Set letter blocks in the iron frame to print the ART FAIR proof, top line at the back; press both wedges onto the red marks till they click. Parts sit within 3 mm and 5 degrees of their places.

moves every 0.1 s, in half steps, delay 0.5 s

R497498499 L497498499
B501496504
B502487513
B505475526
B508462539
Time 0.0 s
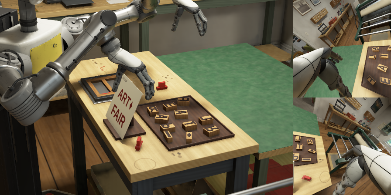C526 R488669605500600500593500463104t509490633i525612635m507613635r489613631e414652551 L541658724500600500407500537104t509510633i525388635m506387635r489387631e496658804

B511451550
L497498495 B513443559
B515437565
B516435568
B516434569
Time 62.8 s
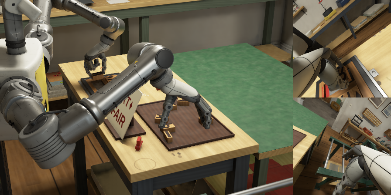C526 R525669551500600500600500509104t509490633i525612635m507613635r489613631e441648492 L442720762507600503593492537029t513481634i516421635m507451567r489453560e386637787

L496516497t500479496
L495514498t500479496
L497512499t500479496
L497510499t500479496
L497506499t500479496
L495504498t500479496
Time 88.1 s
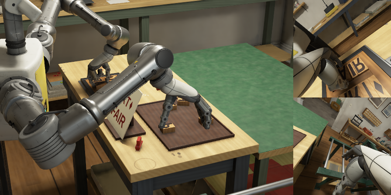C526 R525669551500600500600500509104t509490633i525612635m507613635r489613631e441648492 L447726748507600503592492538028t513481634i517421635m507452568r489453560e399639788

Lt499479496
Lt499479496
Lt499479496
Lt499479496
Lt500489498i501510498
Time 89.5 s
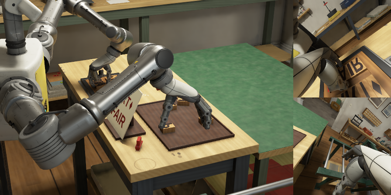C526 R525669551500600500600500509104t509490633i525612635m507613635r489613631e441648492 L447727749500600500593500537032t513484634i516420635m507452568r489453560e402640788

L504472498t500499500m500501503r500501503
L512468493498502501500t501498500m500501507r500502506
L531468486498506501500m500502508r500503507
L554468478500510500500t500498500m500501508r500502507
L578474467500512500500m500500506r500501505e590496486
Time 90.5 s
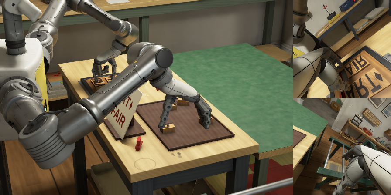C526 R525669551500600500600500509104t509490633i525612635m507613635r489613631e441648492 L455718745500600500595500533034t513485634i517414635m507454577r489456569e407639787

L610498452501518497500e613514435
L613500453501518497500e607518429
L613500453501518497500e604520419
L614500454501520497500e598524413
L611500454499520498500e594518401
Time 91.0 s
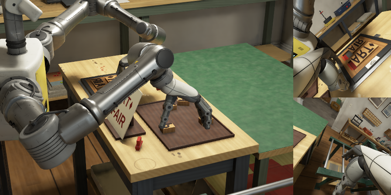C526 R525669551500600500600500509104t509490633i525612635m507613635r489613631e441648492 L483717733499600500598501518034t513484634i517414635m507453580r489456571e437642779

L611500454501518497500e588508389
L604500457501516497500e578514388
L591498462500516496500e567522396
L570500474500512496500e547524415
L546500484502508495500
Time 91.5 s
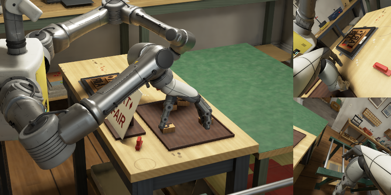C526 R525669551500600500600500509104t509490633i525612635m507613635r489613631e441648492 L513717721499600500600501502034t513484634i517414635m507453580r489456571e464646760

L522500495503504496500
L506500499
hold
hold
hold
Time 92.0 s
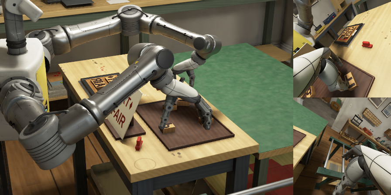C526 R525669550500600500600500509104t509490633i525612635m507613635r489613631e441648492 L536717711499600499599501489034t513484634i517414635m507453580r489456571e482650734

hold
hold
L496498505
hold
hold
hold
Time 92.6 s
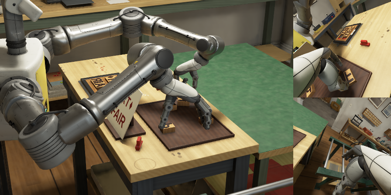C526 R525669551500600500600500509104t509490633i525612635m507613635r489613631e441648492 L538717710500600500599500488034t513484634i517414635m507453580r489456571e484651730

L496510502t500503500i500496500
L496522500
L496532500
L498534501
L498532501t500501500
L496526502
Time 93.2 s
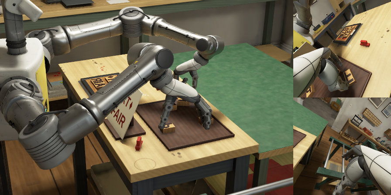C526 R525669551500600500600500509104t509490633i525612635m507613635r489613631e441648492 L538718710500600500599500488035t513485634i516414635m507453580r489456571e483651731

L496518502
L496510502
L498504501
hold
hold
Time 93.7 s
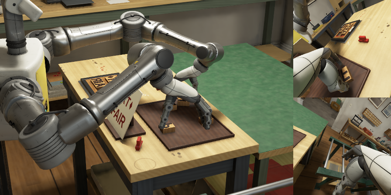C526 R525669551500600500600500509104t509490633i525612635m507613635r489613631e441648492 L538726710500600500599500488039t512487634i516411635m507453580r489456571e484655730

hold
Lt501498500i500504500
Lt501495500i500508500
Lt502491500i500511500
Lt502491500i500511500
Lt501492500i500510500
Lt500498499i501505499r500500499
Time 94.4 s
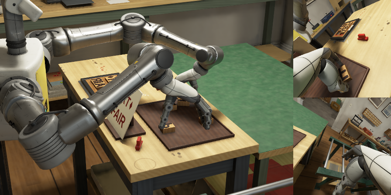C526 R525669551500600500600500509104t509490633i525612635m507613635r489613631e441648492 L538728710500600500599500488039t512488634i516411635m507453580r489456571e484657730

Lt500490498i502512497m500500497r500500497
L496500502t501482497i503518496
L496490502t501481497i502517496m500500496r500500497
L496476502t501479497i501519496m500500497r500500497e502488492
L488456504t501479497m500500497r500500497e496472502
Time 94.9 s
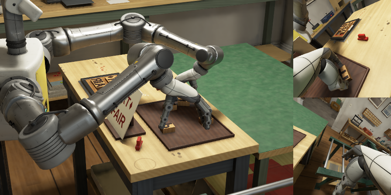C526 R525669551500600500600500509104t509490633i525612635m507613635r489613631e441648492 L538728710500600500599500488029t513482634i516420636m507453580r489456571e484657730

L477438508500498500500t501479497m500500497r500500497e485462519
L454438516499494498500t501480496m500500497r500499497e474460548
L429458525497488499500t501480496i503520495m500500497r500499497e455458572
L407480534497484499500t501480496m500500497r500499497
L392492540499482498500t501480496m500500497
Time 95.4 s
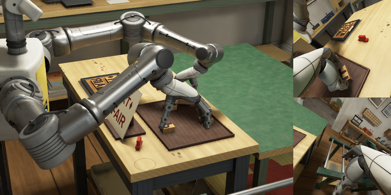C526 R525669551500600500600500509104t509490633i525612635m507613635r489613631e441648492 L538725710500600500599500488028t513482634i517421635m507453575r489456567e484656730

L381498541499480498500t501480496m500499497r500499498e420476596
L377498541498480501500t501480496e411478591
L375498542498478501500t501480496m500499499r499499499e409478581
L375500542500478500500t501480496
L377500541499480498500t501480496
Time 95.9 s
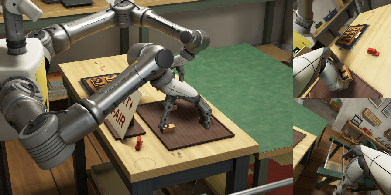C526 R525669551500600500600500509104t509490633i525612635m507613635r489613631e441648492 L523715715503600500600497496028t513481634i517421635m507453570r489455562e474644746

L377498541499480498500t501480496r500499500
L377498541498478501500t501480496
L377500541498478501500t501480496e381492548
L382500539500480500500t501480496e382494539
L394500535500482500500t501480496e388496529
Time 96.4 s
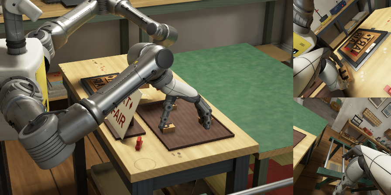C526 R525669551500600500600500509104t509490633i525612635m507613635r489613631e441648492 L492715726505600502599494514029t513481634i517421635m507452568r489454560e450638769

L413508529500486500500t501480496
L438520520500490500500t501480496
L461526512t501480496
L482522505t501480496
L495514503t501480496
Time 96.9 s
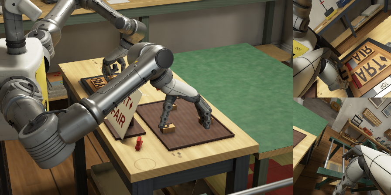C526 R525669551500600500600500509104t509490633i525612635m507613635r489613631e441648492 L462714736507600503595492531029t513482634i517421635m507452568r489453560e419636784

L498506501500498500500t501480496
Lt501480496
Lt501480496
Lt501480496
Lt501480496
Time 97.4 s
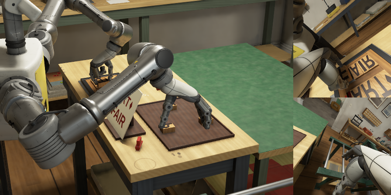C526 R525669551500600500600500509104t509490633i525612635m507613635r489613631e441648492 L451720740507600503593492537029t513482634i517421635m507452568r489453560e405637787

Lt501480496
L501498497t501480496
Lt501480496
Lt501480496
Lt501480496
Lt501480496
L497500499t501480496
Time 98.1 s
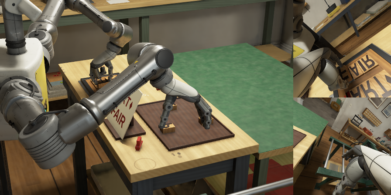C526 R525669551500600500600500509104t509490633i525612635m507613635r489613631e441648492 L451720740507600503592492538029t513482634i517421635m507452568r489453560e404637787

L496508500t501480496
L496516500500498500500t501480496
L496516500t501480496i502520496
L498514501t501480496
L498510501501500497500t501480496
L497508499t501480496i502520495
L495504498t501480496
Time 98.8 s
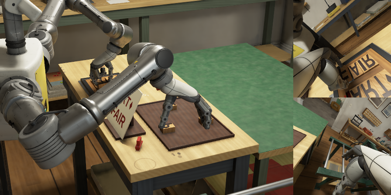C526 R525669551500600500600500509104t509490633i525612635m507613635r489613631e441648492 L451721739507600503592492538029t513482634i517421635m507452568r489453560e405637787

L495504498t501480496
L496504500t501480496
L496504500498500501500t501480496
L499504503497500506500t501480496
L501506506495500512500t501479496
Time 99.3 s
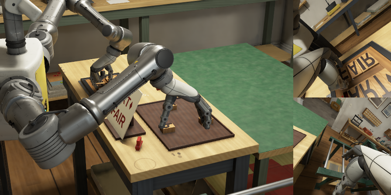C526 R525669551500600500600500509104t509490633i525612635m507613635r489613631e441648492 L451724739508600503592491539029t513481634i517421635m507452568r489453560e406638787

L501506506497500511500t502479496
L498506505497500506500t501479496
L497504504499500503500t501479496
L498504501t501479496
L498504501t501479496
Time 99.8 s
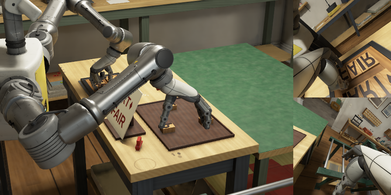C526 R525669551500600500600500509104t509490633i525612635m507613635r489613631e441648492 L451726740504600501592496539029t513482634i517422635m507452568r489453560e408639787

Lt501479496
Lt501479496
Lt501479496
Lt501484497i502514497
Lt500495499i500505499
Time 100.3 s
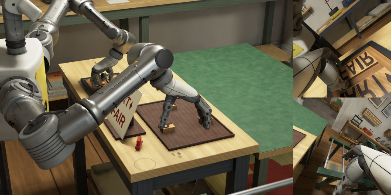C526 R525669551500600500600500509104t509490633i525612635m507613635r489613631e441648492 L451727740501600500592499539029t513482634i516422635m507452568r489453560e409639787

L496500502t500501500i500499500
L496500500500502500500
Li500499500
L497500499500502500500t500499500i500499500
L497500499500502500500t500502500i500496500
L497498499t499503500i500495500
L497496499i500495501
L497486499t500501500i500497500m500500501r500501501
L500474500t500498500i500498500m500501505r500502505
L510464501m500501506
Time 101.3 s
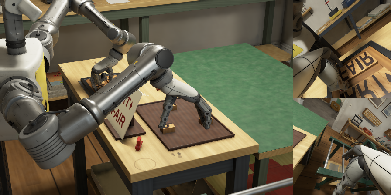C526 R525669551500600500600500509104t509490633i525612635m507613635r489613631e441648492 L450727740500600500593500538032t513485634i516421635m507452568r489453560e410639787

L525460505t500497500m500500506r500501506
L552458508m500500506r500501505
L580460514500502500500m499500506r501501505e562490485
L607474517e588496478
L624490519e605504471
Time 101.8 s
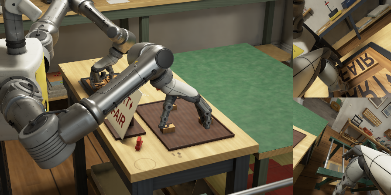C526 R525669551500600500600500509104t509490633i525612635m507613635r489613631e441648492 L450725740500600500593500537037t512487634i516415635m507452569r489454562e409639787

L631500520500502500500m500500501r500500501e611514465
L632500522e613518457
L631500520e609520450
L629500519503502496500e607524445
L614500518e597524443
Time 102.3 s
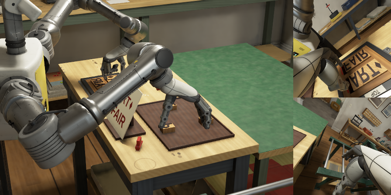C526 R525669551500600500600500509104t509490633i525612635m507613635r489613631e441648492 L466715743500600500593500536034t513484634i516414635m506453579r489456570e419637784

L595502517504502498500
L567502511
L541500508
L516500505
hold
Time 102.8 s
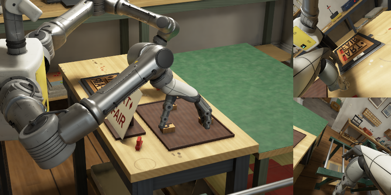C526 R525669551500600500600500509104t509490633i525612635m507613635r489613631e441648492 L500715748499600499594501535034t513484634i516414635m506453580r489456571e446641773

L498500501
hold
L498502501i500502500
L498512501t500497500i500505500
L497526499
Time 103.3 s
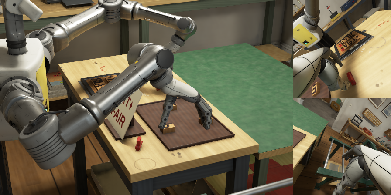C526 R525669551500600500600500509104t509490633i525612635m507613635r489613631e441648492 L517715750499600500594501535034t513484634i516414635m506453580r489456571e459645764

L497536499t501497500i500505500
L497540499t500497500
L498538501t501497500e510516493
L498532501t500501500i500500501
L496522502t500496499i500506499m500500499
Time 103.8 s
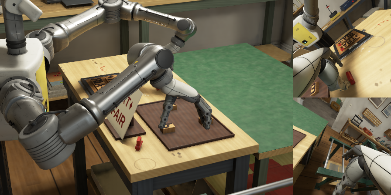C526 R525669551500600500600500509104t509490633i525612635m507613635r489613631e441648492 L517717750500600500594500535032t513483634i516417635m506453580r489456571e459646764

L496516500t500499500i500501500m500500501
Lt500497500i500503499m501500500
Li500498500m500500501
hold
L498498501
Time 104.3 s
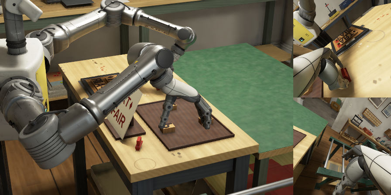C526 R525669551500600500600500509104t509490633i525612635m507613635r489613631e441648492 L517727750500600500594500535027t514480634i516421636m507453580r489456571e461650764

Lt500499500i500500501
Lt501496500i500504500
Lt501492500i499508500
Lt502490500i500511500
Lt502490500i501512500
Lt500495499i501507498m500500499
Lt501482494i503520493m500500497r500500498
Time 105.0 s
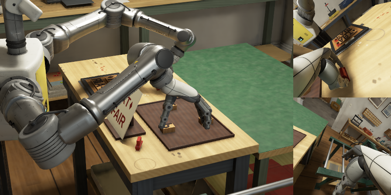C526 R525669551500600500600500509104t509490633i525612635m507613635r489613631e441648492 L517728750500600500594500535023t514477634i517421636m507453580r489456571e461651764

Lt503468487i505531486m500500496r500500497
L498498501t504464485i506533485r500500497
L496484500t504463485i506534485m500500497r500500497
L487468498t504464486m500500497r500500497
L469446494t504464486m500500497r500500497
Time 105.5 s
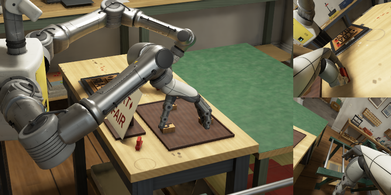C526 R525669551500600500600500509104t509490633i525612635m507613635r489613631e441648492 L517728750500600500594500535015t515472634i517429636m507453579r489456571e461651764

L447434490498498501500t504464485m500500497r500500497
L418440483497498504500t504463485m500500497r500499497e442456536
L393458478497498506500t504464485m500500497r500499497e429460541
L378478475498498508500t504464485m500500497r500499497e419470544
L372492474498498508500t504464485m500500497e418482542
